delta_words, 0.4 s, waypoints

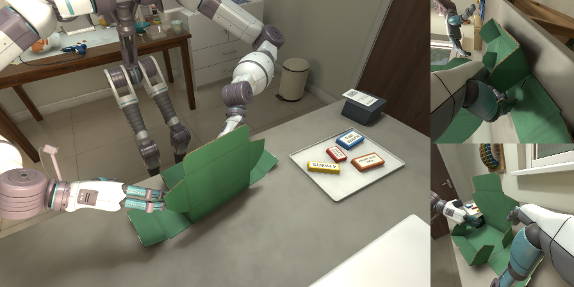R -233 526 380, 39 72 58, 90 -15 -42, 119, tips 22 -36 139, 30 150 139, 5 151 140. L 51 600 501, 44 68 -58, 79 1 61, 0, tips 21 -47 153, 30 -64 154, 5 -66 154. Base. Camera 1420, -3 69 72, 100 5 0

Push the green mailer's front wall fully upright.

R left 10 down 45 near 25 tipaway 12 cw 12 tipright 1t500500500i500500500m500500500 L left 1 down 6 away 1 tipaway 1t507482494i499515493m501504499 B500500500
